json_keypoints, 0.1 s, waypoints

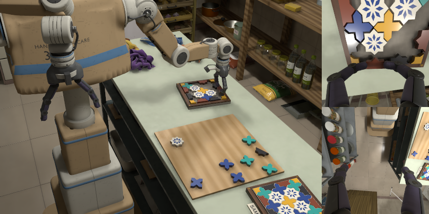R 401 -83 1239, 0 0 -100, 0 100 0, 126, tips 0 -74 146, 0 74 147. L -40 708 838, 0 0 -100, -98 18 0, 35, tips 0 26 130, 0 -25 131. Base. Camera 1271 -207 1843, -74 34 -58, 41 91 0
{"right": {"points": [401.2, -82.9, 1358.7, 401.0, -156.3, 1238.9, 401.0, -10.2, 1238.5], "thumb": [0.0, -74.4, 146.1], "index": [0.0, 73.6, 146.7]}, "left": {"points": [-40.5, 708.0, 958.0, -67.4, 713.1, 837.9, -13.4, 703.3, 838.0], "thumb": [0.0, 26.0, 130.3], "index": [0.0, -25.4, 130.7]}, "base": [0.0, 0.0, 0.000]}

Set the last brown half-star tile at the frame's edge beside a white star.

{"right": {"points": [401.1, -82.9, 1358.6, 400.8, -156.3, 1238.8, 400.8, -10.2, 1238.4]}, "left": {"points": [-40.4, 707.7, 948.4, -60.5, 711.5, 828.4, -20.4, 704.4, 828.4], "thumb": [0.0, 19.2, 127.3], "index": [0.0, -15.3, 126.5]}, "base": [0.0, 0.1, 0.000]}
